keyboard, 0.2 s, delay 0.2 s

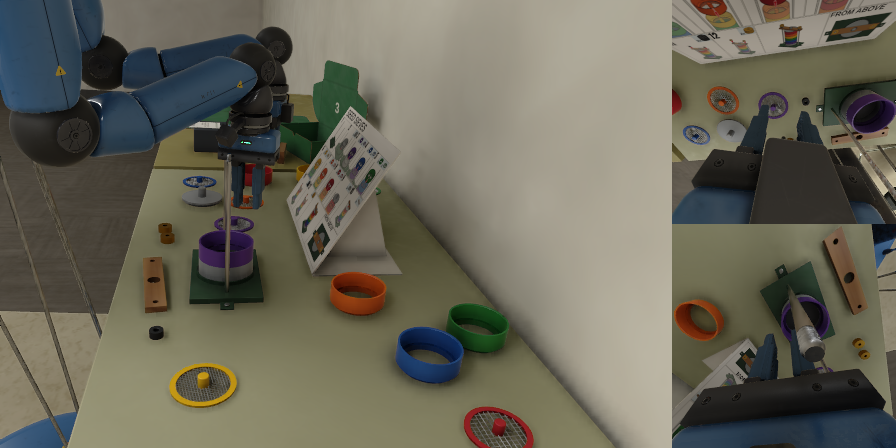R -122 346 906, 0 100 0, -100 0 9, 22. L -113 335 1145, 0 100 0, -11 0 -99, 42. Base. Camera 513, 4 38 92, 100 -9 0

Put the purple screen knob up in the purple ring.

R> d21 f18 s32 L> a23 f27 w8 e8
